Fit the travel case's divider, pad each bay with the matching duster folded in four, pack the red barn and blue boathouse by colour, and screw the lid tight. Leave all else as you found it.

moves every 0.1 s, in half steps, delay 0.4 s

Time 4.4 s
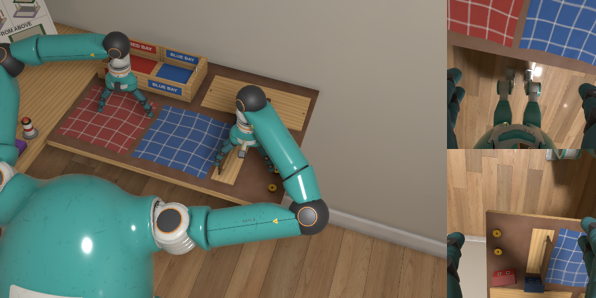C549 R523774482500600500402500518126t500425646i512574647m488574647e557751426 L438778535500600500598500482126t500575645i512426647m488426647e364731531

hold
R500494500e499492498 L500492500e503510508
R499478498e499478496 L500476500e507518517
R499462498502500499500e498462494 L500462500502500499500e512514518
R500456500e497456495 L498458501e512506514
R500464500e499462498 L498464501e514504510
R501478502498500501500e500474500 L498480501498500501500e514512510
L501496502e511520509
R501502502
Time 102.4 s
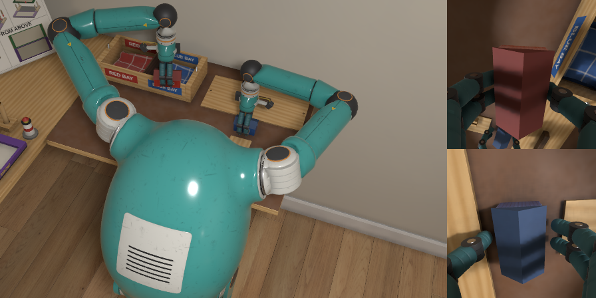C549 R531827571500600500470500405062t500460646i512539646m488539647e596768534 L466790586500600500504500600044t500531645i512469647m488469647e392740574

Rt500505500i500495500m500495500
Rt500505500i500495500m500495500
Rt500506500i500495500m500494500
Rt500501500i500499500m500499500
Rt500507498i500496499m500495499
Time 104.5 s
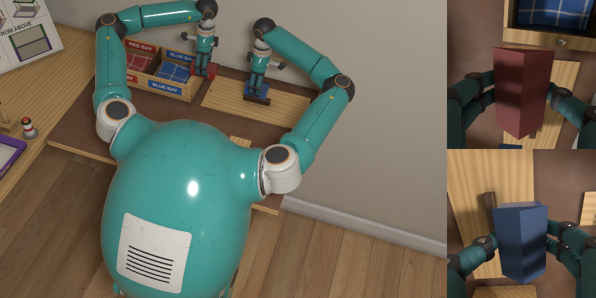C549 R541799593499600499468499405040t500471645i512529646m488529647e589753538 L500797609499600499530501595044t500531645i512469647m488469647e429746589

L500500500502500499500
B500502500
B500505500
B501509500
B501514500
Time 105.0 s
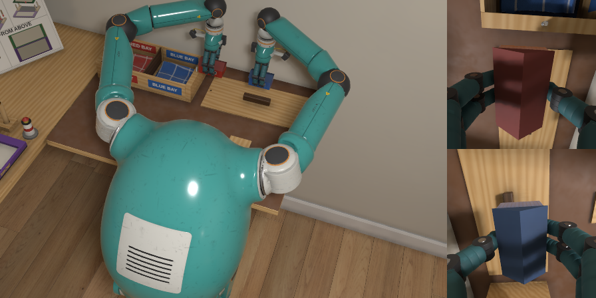C549 R542797597500600500467500405040t500471645i512529646m488529647e588752538 L503798611499600500533500595044t500531645i512469647m488469647e431746589

B501517500
B501520500
L500498500 B501523500
B502527500
B502530500
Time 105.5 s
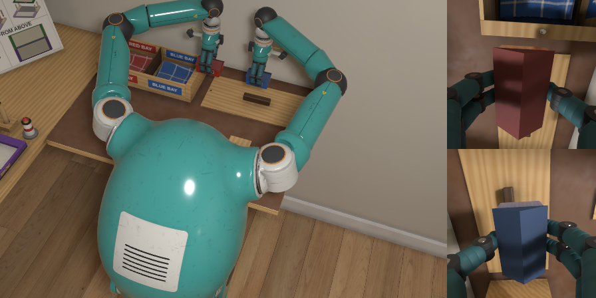C549 R538797599500600500467500406040t500471645i512529646m488529647e583752541 L499798613500600500533500595044t500531645i512469647m488469647e426746591

B502532500
B502533500
B502535500
B502537499
B503538499
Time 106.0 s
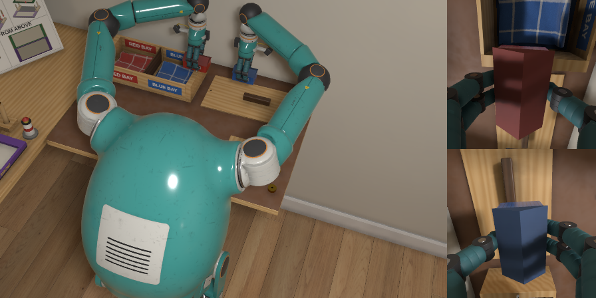C549 R525797604500600500467500406040t500471645i512529646m488529647e569752546 L486798618500600500533500595044t500531645i512469647m488469647e412746597

B503539500
B502539500
B502539500
B502538500
B503537500
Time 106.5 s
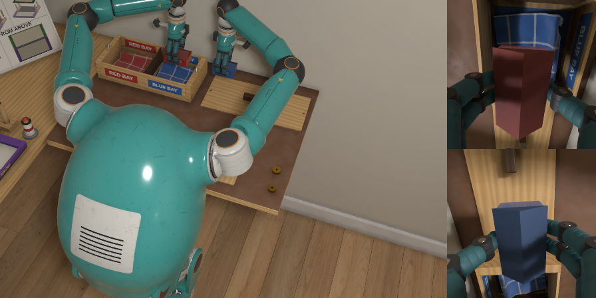C549 R507797612500600500467500406040t500471645i512529646m488529647e551752554 L468798626500600500533500594044t500531645i512469647m488469647e394746605

B503536500
B502535500
B502533500
B502531500
B502528500
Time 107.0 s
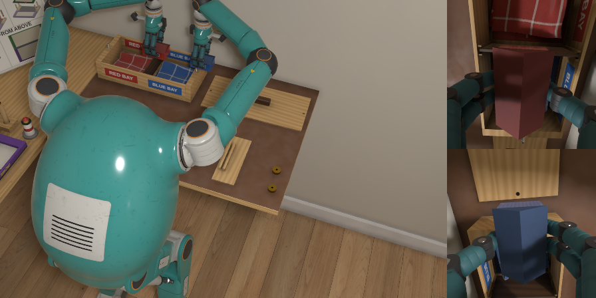C549 R488797620500600500467500406040t500471645i512529646m488529647e532752562 L449798634500600500533500594044t500531645i512469647m488469647e375746613

B501525500
B501521500
B501518500
B501515500
B501511500
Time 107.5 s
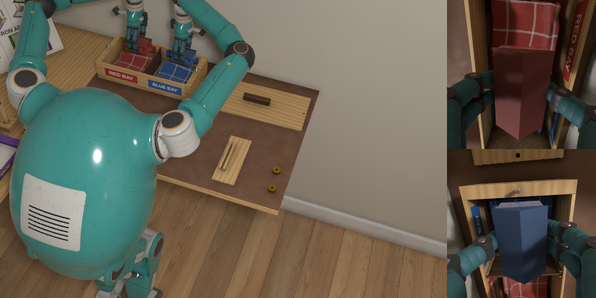C549 R473797627500600500467500406040t500471645i512529646m488529647e517752569 L433798641500600500533500595044t500531645i512469647m488469647e360746619

B501508500
hold
hold
hold
hold
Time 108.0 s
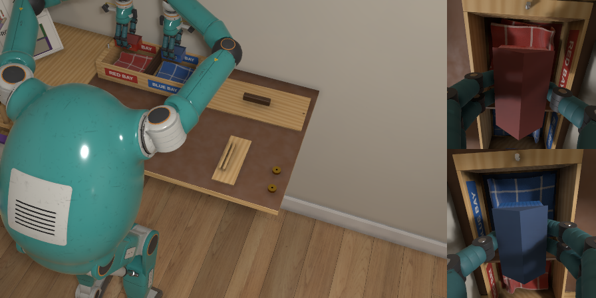C549 R465797630500600500467500406040t500471645i512529646m488529647e510752572 L426798644500600500533500595044t500531645i512469647m488469647e353746622

hold
R502526499 L502526499
R505554497 L503554498
R503570498 L503570498
R503570501 L502572499499502498500
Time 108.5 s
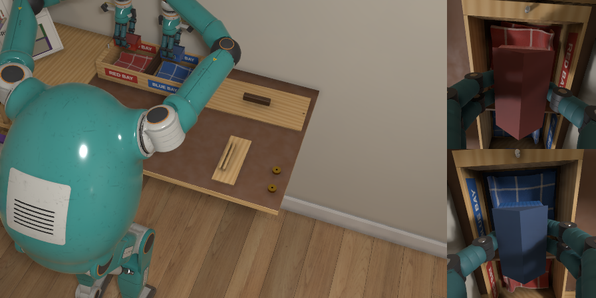C549 R465797630500600500467500406040t500471645i512529646m488529647e510752572 L426798644500600500533500594044t500531645i512469647m488469647e353746622

R500570500 L500572500
R500566500 L500566500500500500500
R500550500 L502548499
R500532500e500508500 L500532500
R500522500 L500524500
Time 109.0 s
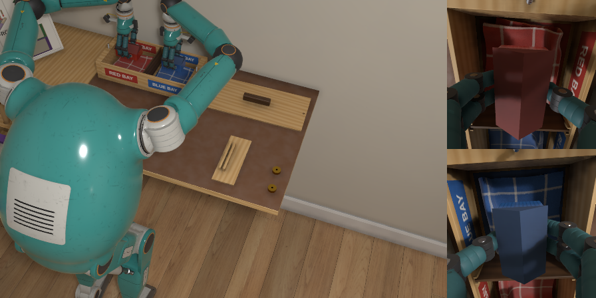C549 R466813630500600500467500406040t500471645i512529646m488529647e512762571 L426813644500600500533500594044t500531645i512469647m488469647e353755624

R500520500 L500522500
L500514500
R500504500
hold
hold
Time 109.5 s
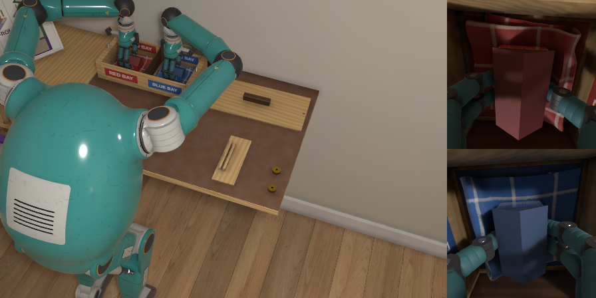C549 R465823630500600500467500406040t500471645i512529646m488529647e513766571 L426824644500600500533500594044t500531645i512469647m488469647e353759624

hold
hold
hold
Rt500516495i500488497m500487497 Lt500489498i500509498m500509498
Rt500508498i500494499m500494499 Lt500497500i500502500m500502500
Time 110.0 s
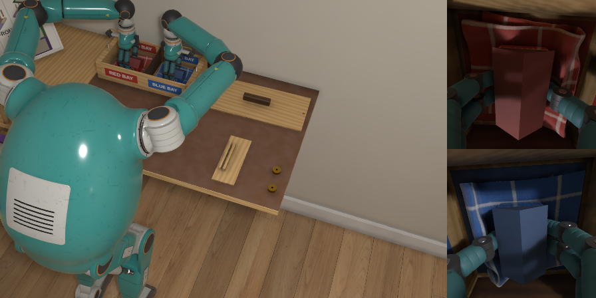C549 R466824630500600500467500406040t500471645i512529646m488529647e513766571 L426825644500600500533500594044t500531645i512469647m488469647e353759624

Rt500496500i500504500m500504500 Lt500501500i500499500m500499500
Rt500489500i500510500m500510500 Lt500502500i500497500m500497500
Rt500489500i500510500m500510500 Lt500503500i500497500m500497500
Lt500505500i500495500m500495500
R500500500t500497500i500503500m500503500 Lt500508500i500492500m500492500
Lm500494500
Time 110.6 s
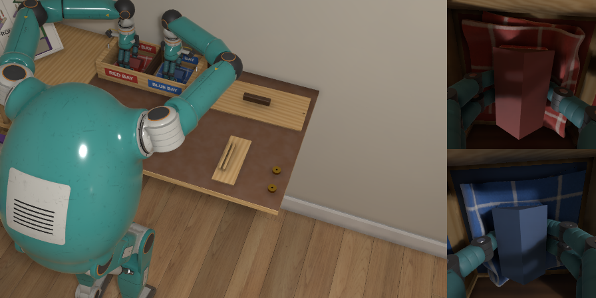C549 R466824630500600500467500406048t500467645i512532646m488532647e513766571 L426825644500600500533500594049t500533646i512467647m488467647e353759624

hold
hold
R500490500 L500492500
R500464500 L500464500
R500436500 L500436500
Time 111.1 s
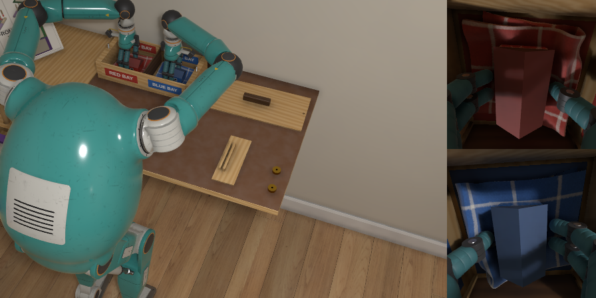C549 R465825630500600500467500406062t500460645i512539646m488539647e513766571 L426825644500600500533500594064t500541646i512459647m488460647e353759624

R500426500 L500426500
R500426500 L500428500
R500428500 L500428500
R500436500 L500436500
R500464500 L499462498
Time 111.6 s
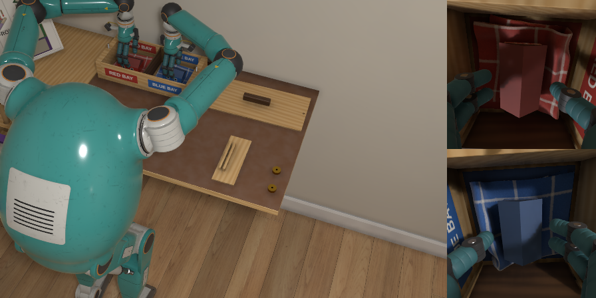C549 R466813630500600500467500406062t500460645i512539646m488539647e512761571 L426814644500600500533500594065t500541646i512459647m488460647e353754624

R500490500
R498500501
hold
R508498497500510500500t500506500i500494500m500494500 L498498497
R531496489500538500500t500505500i500497500m500497500e524490482 L487492492499496498500
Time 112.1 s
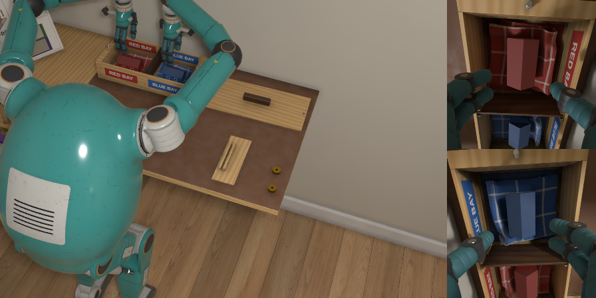C549 R466801630500600500467500406062t500460645i512539646m488539647e511755571 L426801644500600500533500594065t500541646i512459647m488460647e353749623

R554492481500564500500t500506500i500496500m500496500 L477486484499494496500e468486495
R564492477500574500500t500504500i500496500m500496500 L472482480499492496500
R563494475500576500500t500505500i500495500m500495500 L474482479499492496500
R561498476500576500500t500505500i500495500m500495500 L473486482498492497500
R562498478500576500500i500495500m500495500 L473482482498492497500
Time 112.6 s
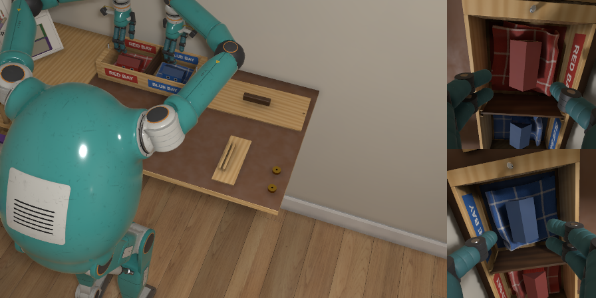C549 R472800628500600500444500417054t500465645i512536646m488536647e516753568 L423800642502600500531500595065t500541646i512459647m488460647e350748622

R564500477499576498500t500505499i500496499m500495499 L474482479499492496500
R562500478499576498500t500501500i500499500m500499500 L474482479499494496500
R562502478500576500500i500499500m500499500e533492459 L472484480498494497500
R561508476500576500500 L473484482498492497500
R563512475500576500500 L473482482499492496500
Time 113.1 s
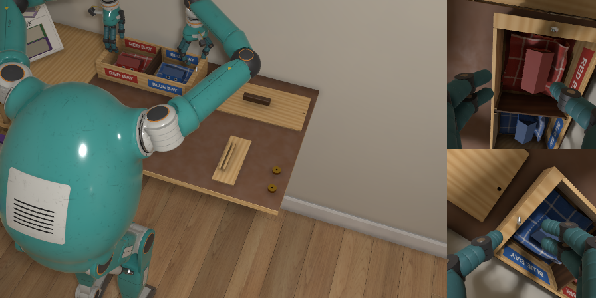C549 R489799622500600500404500473040t500471645i512529646m488529647e527752558 L416795636506600500524499597065t500541646i512459647m488460647e340745620

R562514478500576500500 L472480480499492496500
R562518478500576500500 L472484480498492497500
R562518478500576500500 L473484482498494497500
R563518475500576500500e522500461 L473484482498494497500
R563518475502576499500e518496462 L474484479501492497500
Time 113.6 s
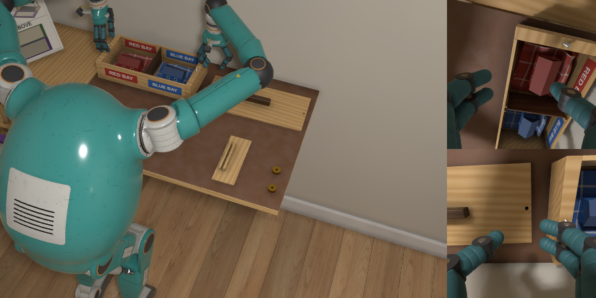C549 R505801616500600500410500543040t500471645i512528646m488528647e535752547 L409790631510600499517499599065t500541646i512459647m488460647e330743617

R561518476501574497500e516496466 L474484479499492496500
R562518478500574500500 L472484480498492497500
R562516478500576500500 L473482482498492497500
R564518477500576500500 L475482480499492496500
R563518475500576500500 L474484479499494496500
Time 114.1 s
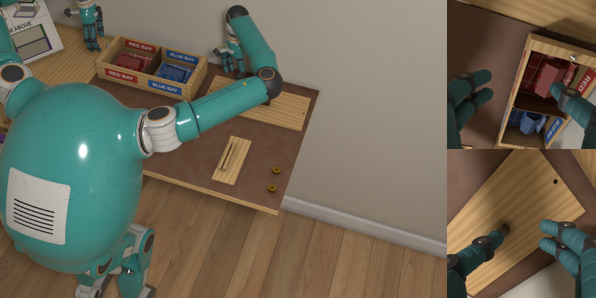C549 R522806610500600500459500591039t500471645i512528646m488528647e540753537 L402786626514599499510499599065t500541646i512459647m488460647e321742612

R555516478500566500500 L476486482498494497500
R530510487499538498500 L487492492
L496498498
R499500503 Le501492497
hold
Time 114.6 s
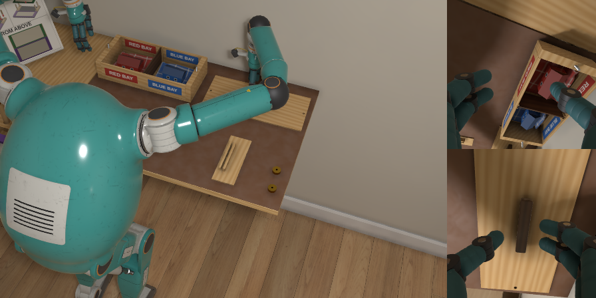C549 R539811604499600500526500597039t500471645i512528646m488528647e544754529 L395781620517598500503500600065t500541646i512459647m488460647e313740607

hold
hold
R501528504
R504554509500498500500e500514507
R506564508
